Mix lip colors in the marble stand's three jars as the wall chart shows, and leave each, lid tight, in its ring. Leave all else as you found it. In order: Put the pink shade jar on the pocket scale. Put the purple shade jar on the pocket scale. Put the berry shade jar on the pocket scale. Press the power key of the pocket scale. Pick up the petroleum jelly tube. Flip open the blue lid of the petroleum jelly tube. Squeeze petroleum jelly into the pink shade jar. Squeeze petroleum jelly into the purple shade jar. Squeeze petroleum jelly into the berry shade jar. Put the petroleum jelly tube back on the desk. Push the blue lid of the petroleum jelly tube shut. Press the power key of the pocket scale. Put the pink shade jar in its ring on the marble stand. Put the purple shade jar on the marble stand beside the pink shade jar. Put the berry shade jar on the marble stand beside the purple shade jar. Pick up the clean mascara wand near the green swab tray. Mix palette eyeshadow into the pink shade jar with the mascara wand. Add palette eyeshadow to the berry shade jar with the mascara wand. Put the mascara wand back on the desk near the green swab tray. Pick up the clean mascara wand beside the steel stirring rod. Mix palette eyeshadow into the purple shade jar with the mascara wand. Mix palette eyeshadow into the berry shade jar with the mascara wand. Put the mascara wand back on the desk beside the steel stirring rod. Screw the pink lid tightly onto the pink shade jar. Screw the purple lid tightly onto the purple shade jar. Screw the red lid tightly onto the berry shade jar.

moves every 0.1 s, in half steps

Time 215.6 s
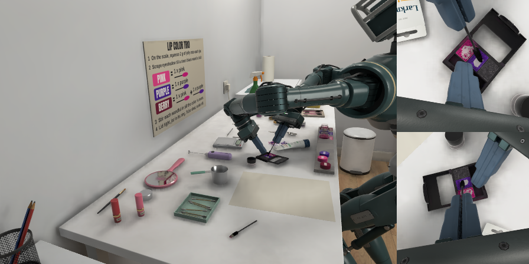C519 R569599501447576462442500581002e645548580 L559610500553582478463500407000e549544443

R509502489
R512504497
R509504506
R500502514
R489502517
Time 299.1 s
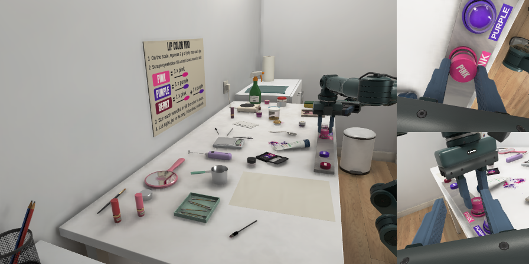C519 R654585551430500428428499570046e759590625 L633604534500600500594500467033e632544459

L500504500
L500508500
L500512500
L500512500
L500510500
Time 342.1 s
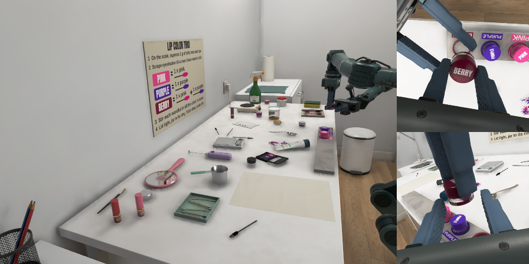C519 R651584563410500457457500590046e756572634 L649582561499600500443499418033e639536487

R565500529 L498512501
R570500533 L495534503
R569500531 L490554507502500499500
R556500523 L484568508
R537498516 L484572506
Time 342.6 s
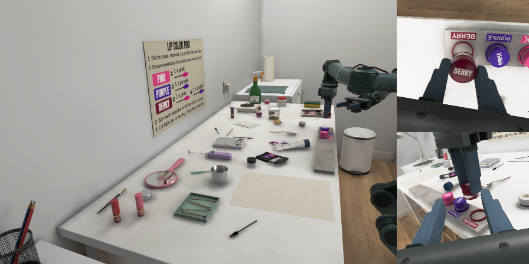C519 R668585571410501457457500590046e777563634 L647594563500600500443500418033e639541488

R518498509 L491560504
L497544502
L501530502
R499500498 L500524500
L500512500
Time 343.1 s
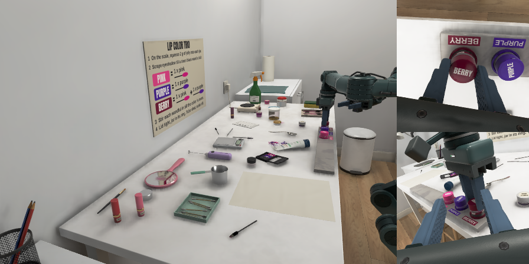C519 R669584571410500457457500590046e779561634 L646604563500600500443500418033e639547488

hold
hold
L500500500
L500504500
L500508500
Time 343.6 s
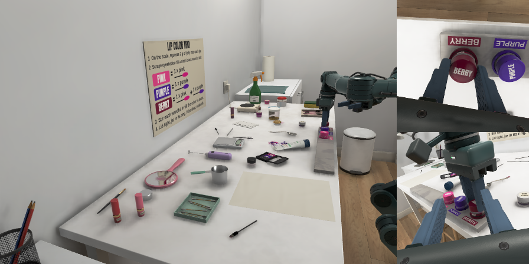C519 R669584571410500457457500590046e779561634 L646605563500600500443500418033e639548488

L500512500
L500512500
L502510499
L500500500
hold
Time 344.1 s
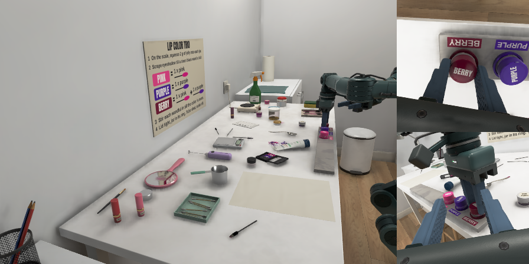C519 R669584571410500457457500590046e779561634 L646607563500600500443500418033e639549488

hold
hold
hold
L500500500500500500511
hold
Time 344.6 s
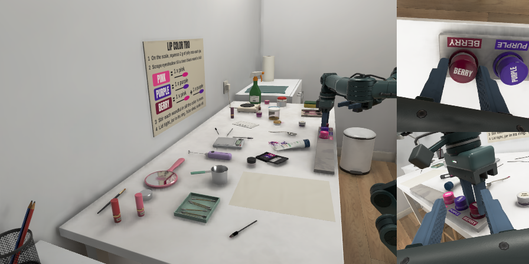C519 R669584571410500457457500590046e779561634 L646607563500600500443500418042e639549488

hold
hold
hold
hold
R505484511500500500524 L504462492500500500526
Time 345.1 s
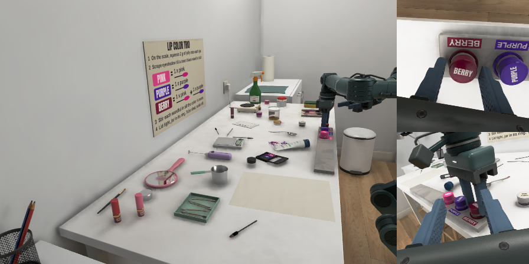C519 R669584572410500457457500590046e779561634 L646606563500600500443500418044e639549488

R511466524 L511424483
R513458527 L524410465
R512460528 L535416448
R512460528 L538418438
R511462527 L538422441
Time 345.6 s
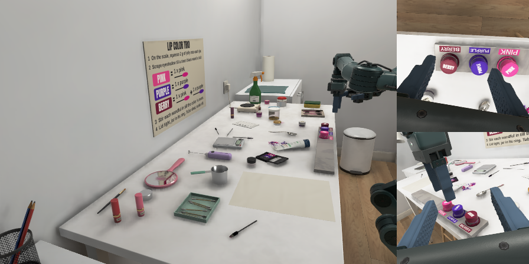C519 R673573579410500456456500590070e786549633 L654583551500600500443500418070e636538479

R507476517 L525452462
hold
L500500500
hold
R500500500
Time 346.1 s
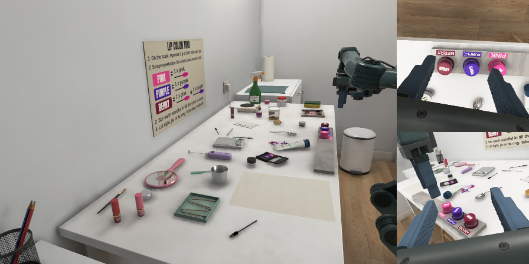C519 R673571580410500456456500590070e788546632 L656579548500600500443500418070e635535476

hold
hold
hold
hold
hold
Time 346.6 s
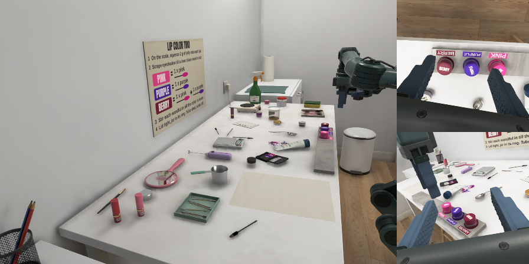C519 R673571580410500456456500590070e788546632 L656579548500600500443500418070e635535476

hold
hold
hold
hold
hold
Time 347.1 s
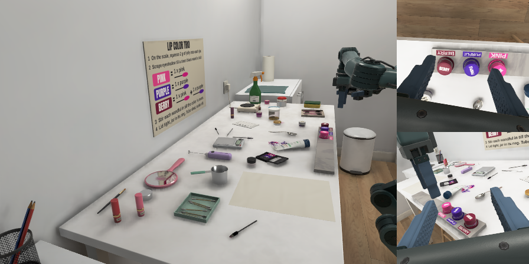C519 R673571580410500456456500590070e788546632 L656579548500600500443500418070e636535476

hold
hold
hold
hold
hold
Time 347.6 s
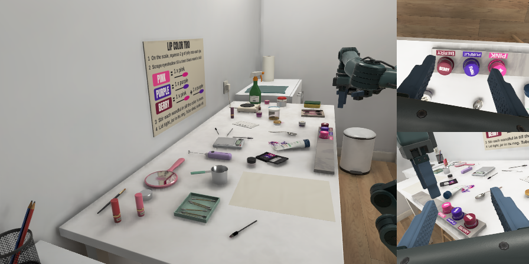C519 R673571580410500456456500590070e788546632 L656579548500600500443500418070e636535476

done
